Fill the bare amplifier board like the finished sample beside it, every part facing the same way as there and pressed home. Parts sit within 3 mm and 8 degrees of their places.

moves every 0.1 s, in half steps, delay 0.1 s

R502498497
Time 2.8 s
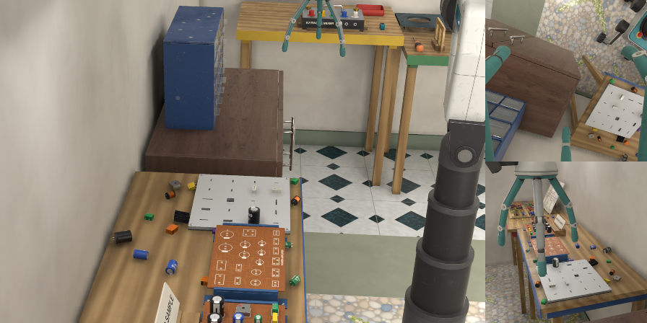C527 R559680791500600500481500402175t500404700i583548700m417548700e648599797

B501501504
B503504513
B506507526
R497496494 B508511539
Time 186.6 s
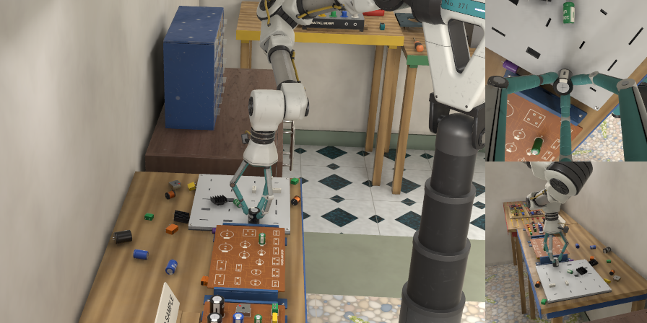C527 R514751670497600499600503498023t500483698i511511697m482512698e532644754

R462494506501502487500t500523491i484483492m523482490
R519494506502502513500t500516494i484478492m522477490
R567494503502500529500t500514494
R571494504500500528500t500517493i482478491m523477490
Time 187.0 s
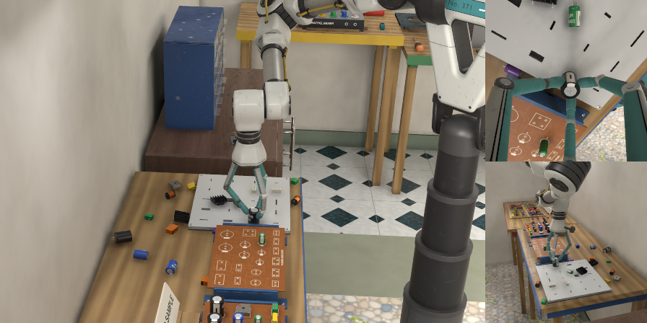C527 R513751670502600500600498498025t500489696i512516697m482517699e530643752

R548496504500500512500t500524490i482484491
R489498507500502488500t500533487i484492493m521491492
R442498509501502470500
R438496508500502472500
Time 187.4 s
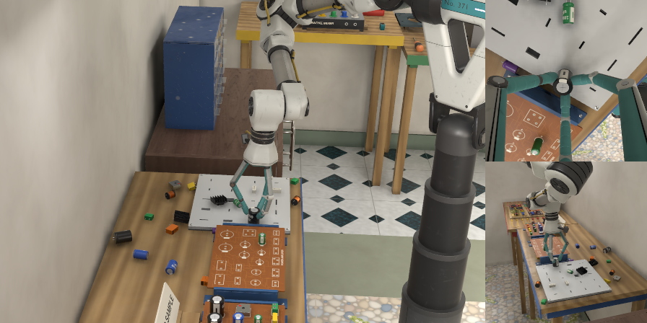C527 R514751670497600500600503498023t500482698i511510697m482511698e531644754

R462494506501500487500t500523491i484483492m523482490
R520494505502500513500t500516494i484478492m522477491
R565494502501500531500t500514494
R570494503500502528500t500517493i482478491m523477490
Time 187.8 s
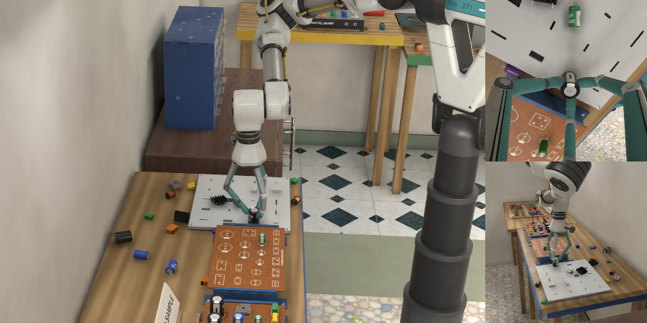C527 R513751670503600500600497498025t500489696i511516697m482517699e530643752

R548496504500502512500t500524490i481483491m523482489
R490498506500500488500t500533487i484492493m521491492
R442498509501500470500
R439496507500500472500
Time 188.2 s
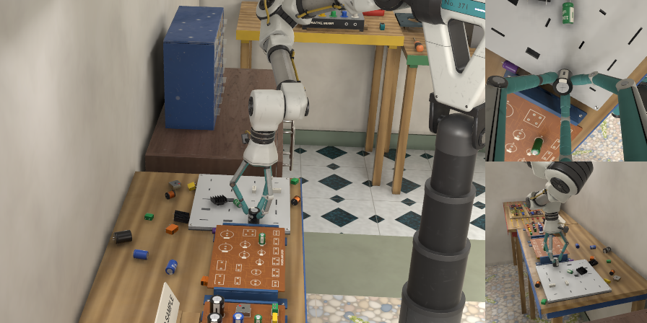C527 R514751670497600500600503498023t500482697i510510697m482512698e531644754

R462494506500502488500t500523491i485483492m523482491
R520494505502502513500t500515494i485478492m522477491
R565494502502502529500i483477492
R571494501500500528500t500517493i482478491m523477490
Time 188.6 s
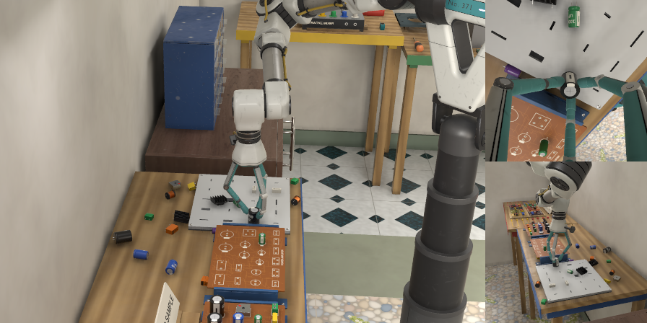C527 R513751670503600500600497498025t500489696i511516697m482517699e530643752

R556496502t500524490i482484491
R538496501500500504500t500533487i485492493m522491492
R532496500
hold
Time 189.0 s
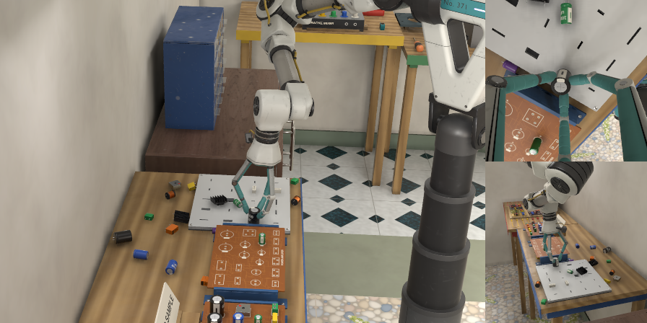C527 R516751670491600500600509497023t500477699i509505696m482507699e532643754

hold
R482498504502500480500e490488497
R441498506500500468500e480486486
R437496506499500469500
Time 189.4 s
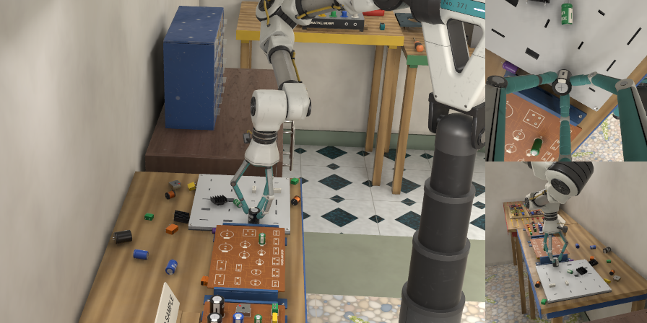C527 R514751670496600500600504497023t500482698i509510696m482511699e532644753

R454496504t500524491i485484492m523483491
Rt500517493m522478491
R476494505t500514494i484478492
hold
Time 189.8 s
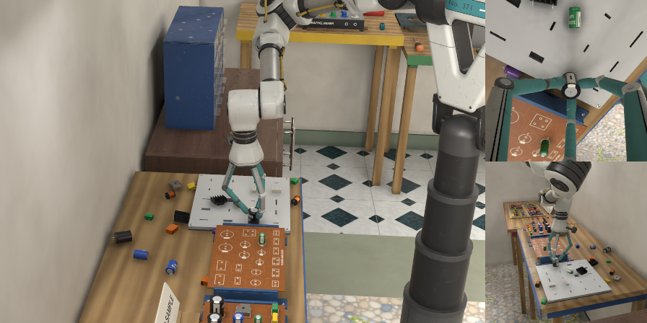C527 R511751670509600500600491498026t500493695i511520697m481521700e530643751

Rm522477491
Rt500521490i484479492m523478491
hold
R503494502501500510500
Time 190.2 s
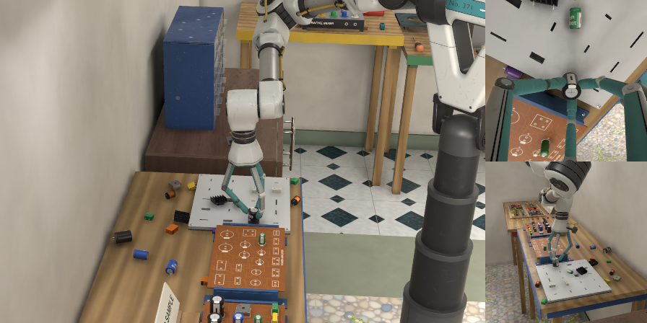C527 R511751670509600499600491498027t500495694i510521697m481523700e529643751

R551494495503500520500
R574494491501500523500
R567494492500500516500t500524489i485483493m522482492
R525496493499500502500i487491495m519490494
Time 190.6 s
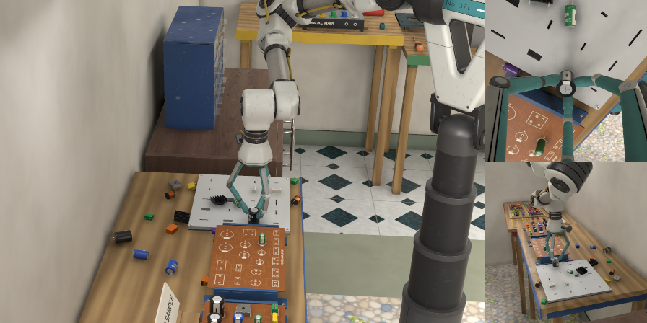C527 R514751670498600500600502498023t500483697i510510697m482512699e531643753

R467498497500500491500t500533487i484490493m522489492
R444496498500500488500
R451496497t500526489i483484491m522482491
R490496497499500502500
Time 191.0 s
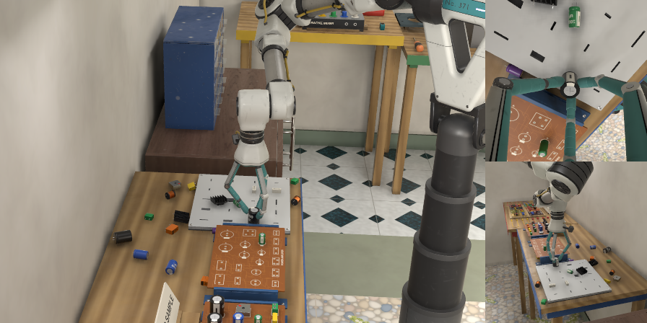C527 R512751670503600500600497498026t500493694i512520698m483521700e530644752

R547494494499500511500
R570494494499500513500
R563496494
R521498496498500499500t500530488i484490493m519488493
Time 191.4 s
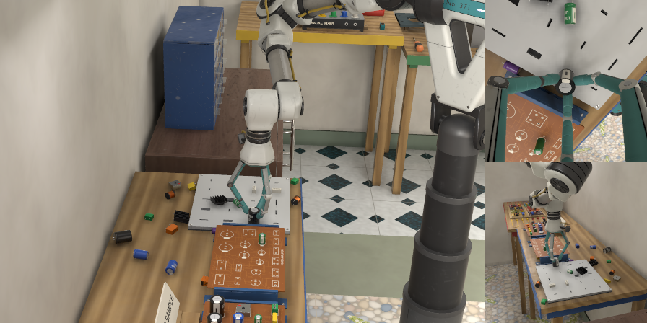C527 R515751669497600500600503497023t500481697i512509697m484510699e531644753

R464498498500500488500t500532488i482490492m521488491
R440496500501500487500
R447496500500500491500t500525491i482483490m522481490
R488496498499500502500t500518493i482478490m522476490
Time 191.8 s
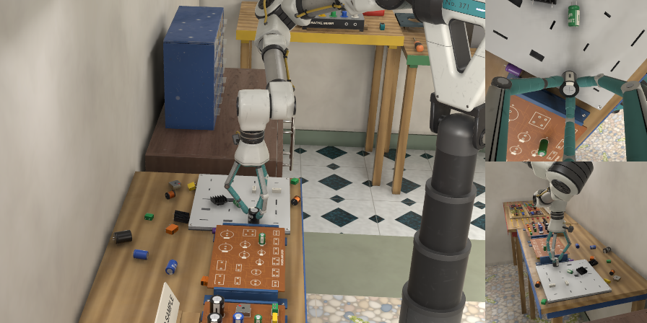C527 R512751669503600500600497498025t500492694i512519697m483520700e530644752

R544496495500500512500t500519491i481478491m522476491
R567494495499500513500
R562496496t500524489i481483492m521481491
R522498498498500499500t500531487i484491493m519489493
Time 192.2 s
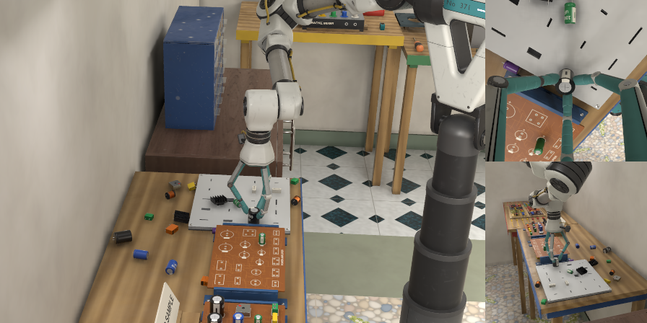C527 R515751669497600500600503497023t500481697i512509697m484510700e531644753

R465498501499500490500t500532488i482490492m521488491
R442496501500500488500
R447496500500500491500t500525491i481484491m522481490
R488496498500500500500t500518493
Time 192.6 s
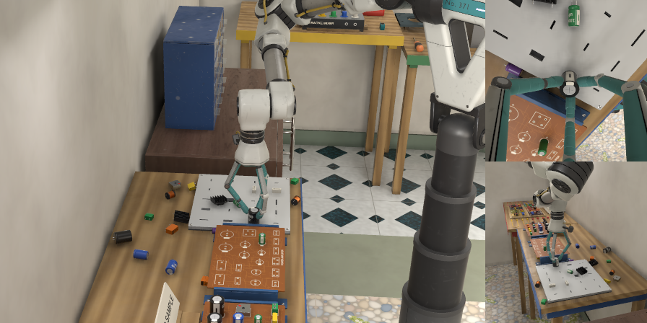C527 R512751669503600500600497498025t500492694i513519697m483520700e530643752

R543496497500500512500
R567496495499500513500
R562496496500500509500t500520492i480481491m521478490
R520498497500500500500t500528489i483490493m519488492
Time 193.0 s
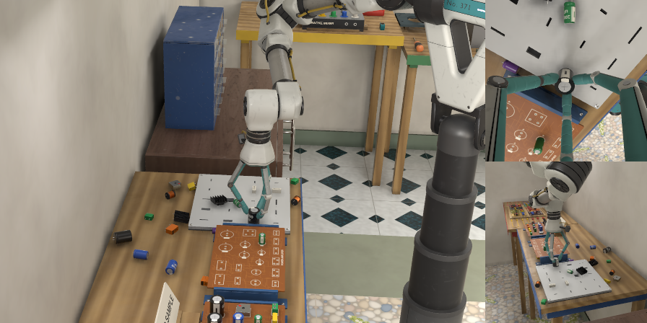C527 R515751669498600500600502498023t500480698i512507697m484509700e531643753

R462498502499500490500t500529490i481489491m522487490
R437498501500500488500m522486490
R444496501t500522493i480483490m522480489
R485496498t500515495i481478490
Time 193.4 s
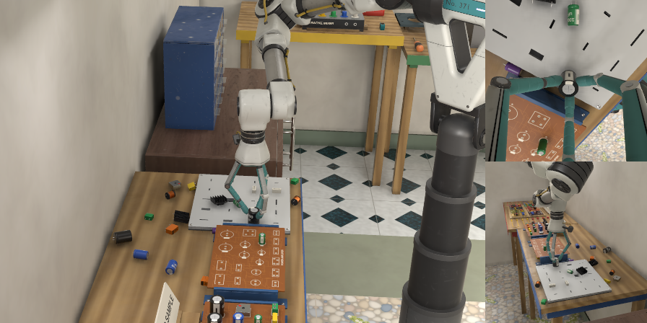C527 R512751669503600500600497498025t500490695i513517697m484518700e530643752

R540496498500502512500
R565496495499502513500
R558496496t500518494i481481490m522478489
R515498497498500499500t500525491i483490492m519487491
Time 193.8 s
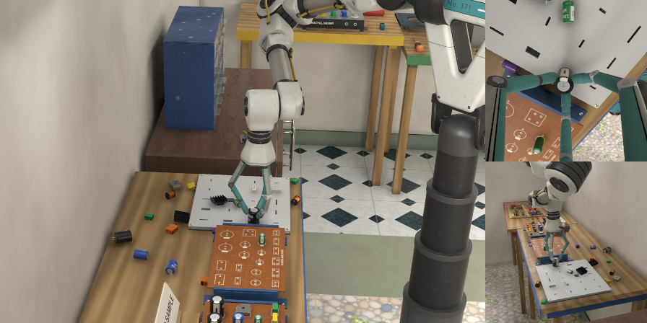C527 R515751669497600500600503497023t500478698i513505697m484507699e531643753

R460498502499500490500t500528491i484494493m518491492
R435498502500500488500t500529490i484493493m519489492
R443496502t500525491i482487492m521484491
R485496498500500500500t500516494i482478491m522475489
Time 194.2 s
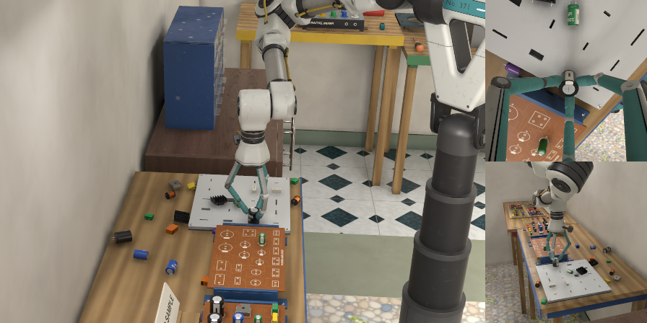C527 R512751669503600500600497498025t500490695i513517697m484518700e530643752

R540496498500500512500
R566496496499500513500
R559496497t500518493i482480491m521477489
R517498498500500500500t500526491i484490493m519487491
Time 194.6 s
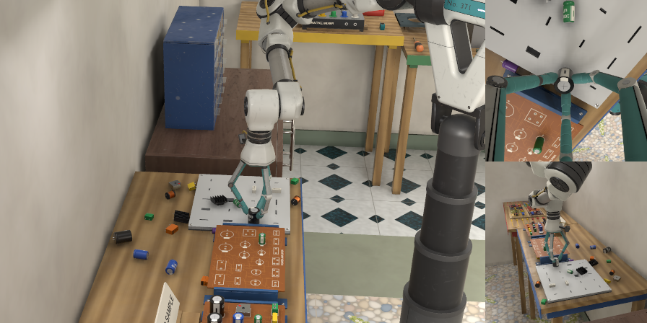C527 R515751669497600500600503498023t500478698i513505697m484507699e530643752

R460498502499500490500t500529491i486494494m517491493
R435498502500500488500t500530490i485493494m518490492
R442496501t500526490i484488493m520485491
R487496499500500500500t500517493i483478491m522475489
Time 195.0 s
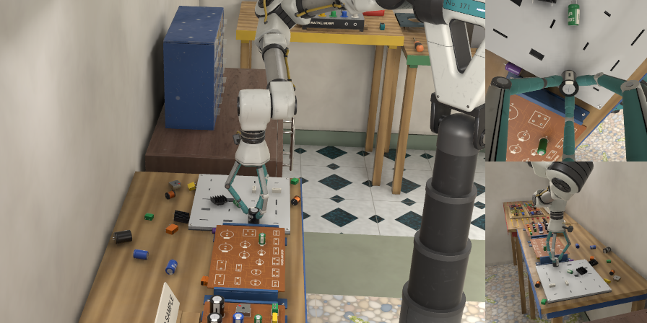C527 R512751669503600500600497498025t500491695i514517698m484519700e530643752

R542496499501502510500
R566496496499502513500
R559496497t500519492i483481491m521478490
R516498500500500500500t500527490i485490493m519486492
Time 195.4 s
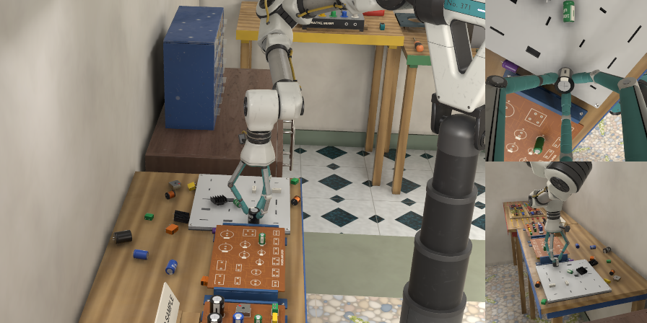C527 R515751669498600500600502497023t500478698i514505697m485507699e530643752

R460498502499500490500t500529490i487494495m517491493
R436498503500500488500t500528491i483488492m521485489
R443496502500500491500t500520494i482481491m522478488
R486496501500500500500t500513496i483477490m521474488
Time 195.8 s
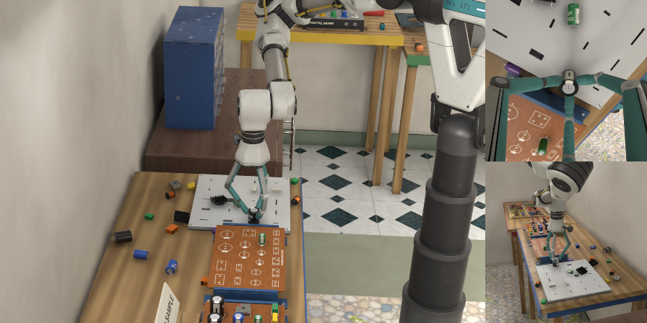C527 R512751669503600500600497497024t500489695i514515698m484517700e529643752

R539496499500500512500
R563496499498500515500
R557496498t500517494i483481491m520478489
Rt500524492i485489493m519487491
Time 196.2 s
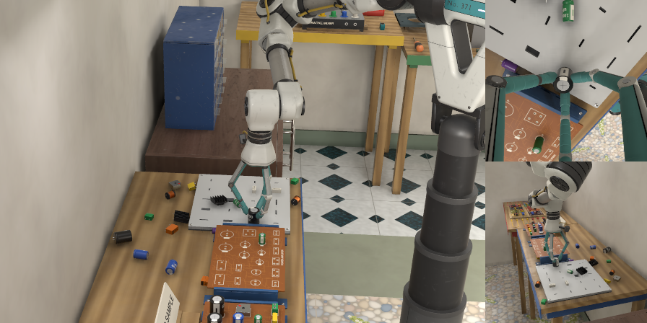C527 R516751669497600500600503498024t500476698i514503696m484505699e530643753

R531498499501500498500t500527492i487493494m517490492
Ri488494494
Rt500526493i483489491m521486489
hold
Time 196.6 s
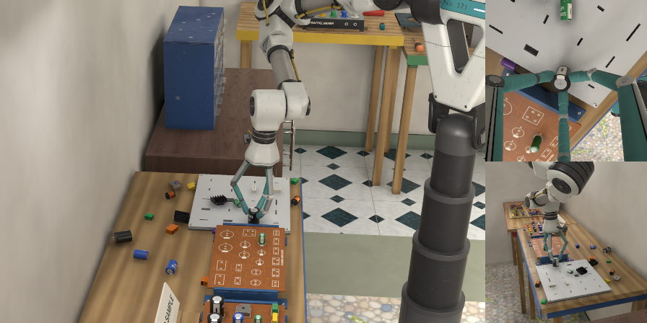C527 R516751669495600500600505497024t500474699i514502696m485504698e531644753

R526498499
R517498498
R477500501499500490500
R435500502499500486500
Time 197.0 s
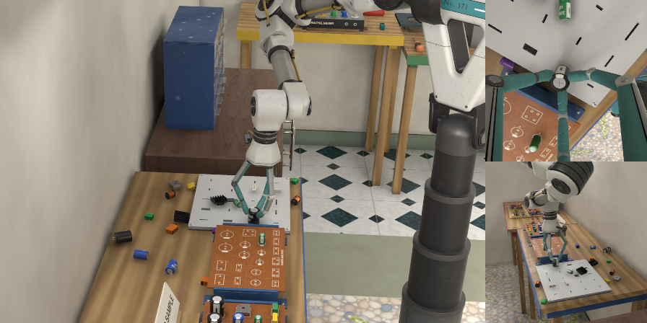C527 R517750669496600500600504497024t500473699i513501695m485502698e531644753

R431498504499500486500t500526493i483489491m520486489
R443498502t500516496i483481490m521478488
Rt500515495i483478491m521476489
Rt500516494
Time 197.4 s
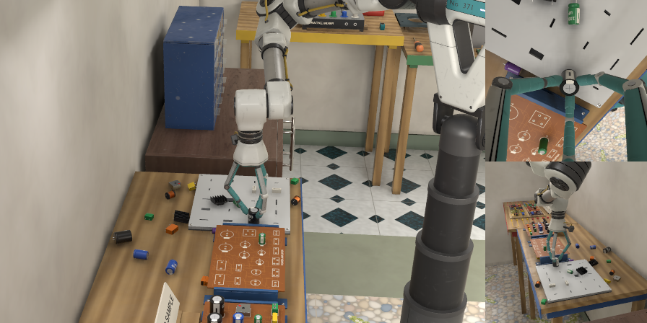C527 R512751669505600500600495498024t500488696i514515696m485516699e529643751

Rt500518493
Rt500519492
hold
hold
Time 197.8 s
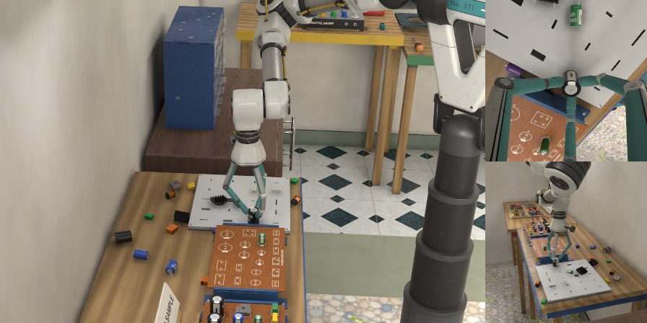C527 R512751669505600499600495498025t500492695i514518696m484520699e529643751

R492498502501500510500
R509498500500502512500e511504509
R518500501501510510500
R521502500501520507500t500519492i483475491m521473489
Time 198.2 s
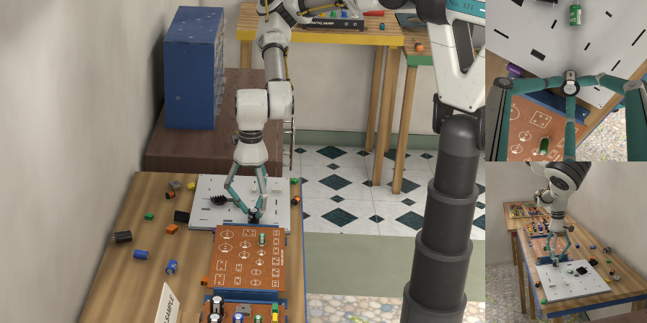C527 R512751669502600500600498497024t500489696i514515696m484517699e529643752

R516502500501530503500t500523490i483480492m520477490
R513502501502536501500t500526490i483483492m519479491
R511502501502540501500m517479491
R511502501500538500500t500527489m515478492
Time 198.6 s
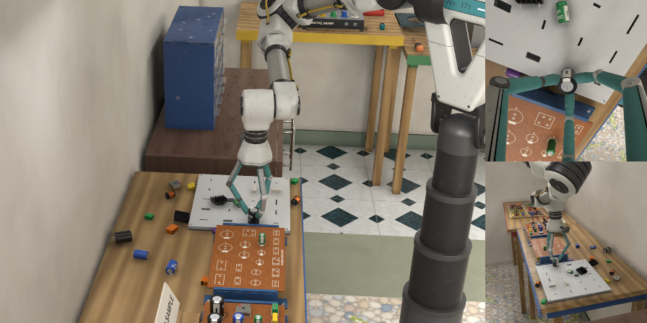C527 R513751669500600500598500481023t500485697i516509696m487515698e531644752

R512502502500526500500i480487493m513477492
R511502504
hold
R511502504501504498500
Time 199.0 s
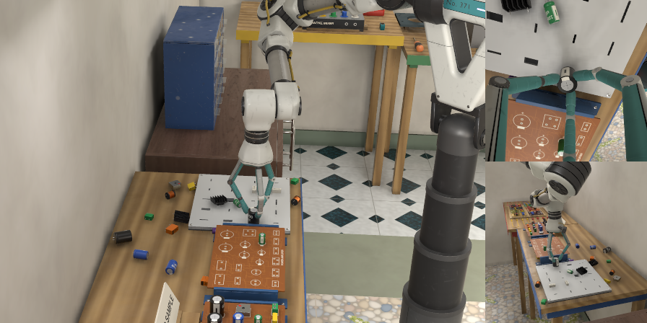C527 R514751668499600499595501468023t500484697i518507696m490515698e531645752

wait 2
R512504516497502498500
R512504527494502499500
R511504538489502499500
R512504544487502499500
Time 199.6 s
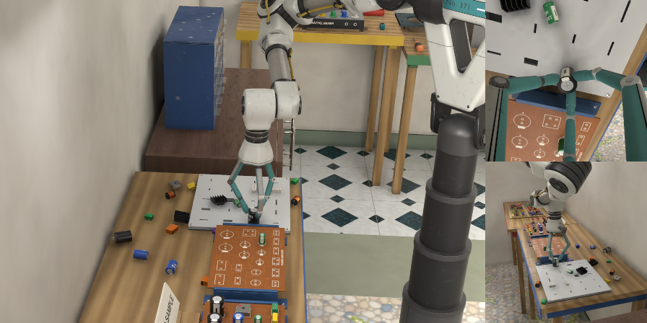C527 R514750669499600497595500468023t500484697i517507696m489515698e531643754

R510504535487502499500i486489494m518476491
R507502529t500523491i492491496m525475488
R504502518496502500500t500514495i496497498m534475486
Rt500516493i490492494m528477489
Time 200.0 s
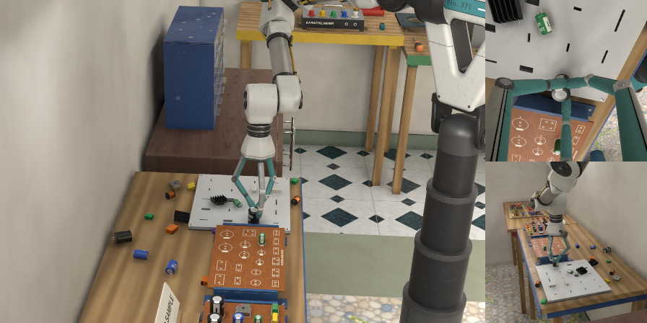C527 R515751673500599489595497467014t500495693i503503693m473515701e531632758

hold
Ri491491495
Rm528477489
Rt500515493
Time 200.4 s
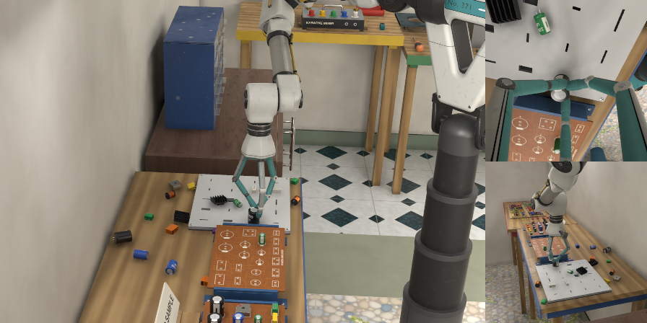C527 R516751673500599488594496467014t500497693i501505692m473515701e531631759

hold
hold
R502498501500500500500
hold
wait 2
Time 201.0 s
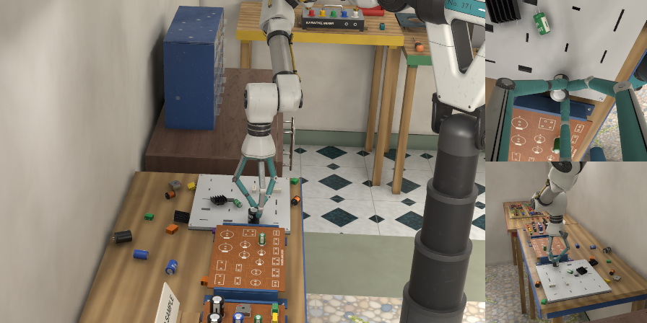C527 R516751673500599488595496468013t500497693i500505692m472514701e531631759

hold
R498500508503502502500
R494502515
R494502515503502502500
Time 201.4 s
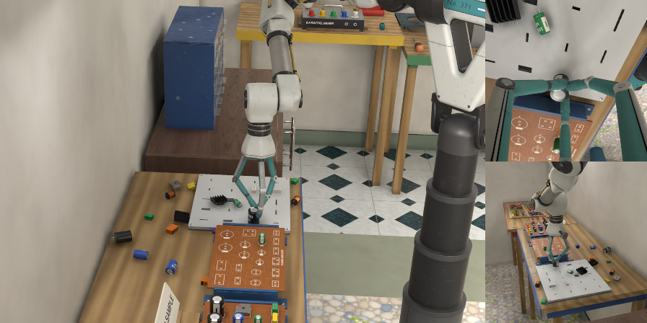C527 R516751673500599488594496468013t500497693i500505692m472514701e531631759

hold
hold
hold
hold
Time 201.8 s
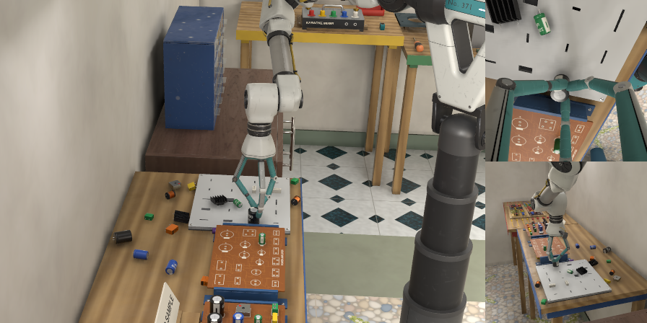C527 R516751673500599488594497467013t500497692i500505692m472514701e531631759

R502498501500500500500
hold
hold
hold
hold
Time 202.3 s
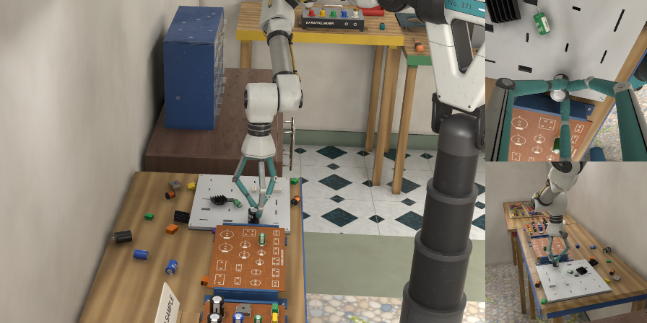C527 R516751673500599488595496468013t500497693i500505692m472514701e531631759

R497500510503502502500
R494502515
R495502518503502502500
hold
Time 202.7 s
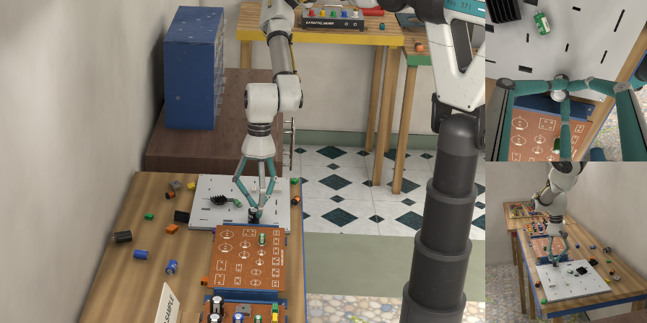C527 R516751673500599488594496467014t500497692i500505692m472514701e531631759

hold
R496502516504502500500
hold
hold
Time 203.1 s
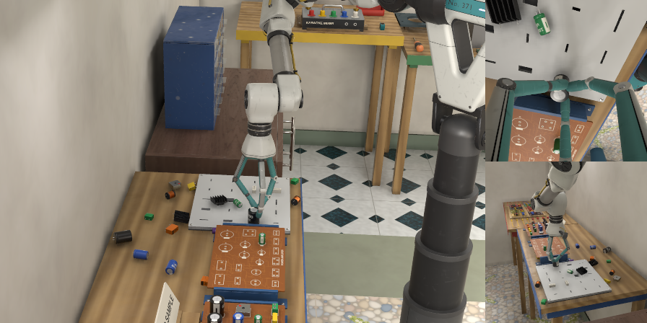C527 R516751673500599488594497467014t500498692i500506692m472514701e531631759

hold
R502498501500500500500
hold
hold
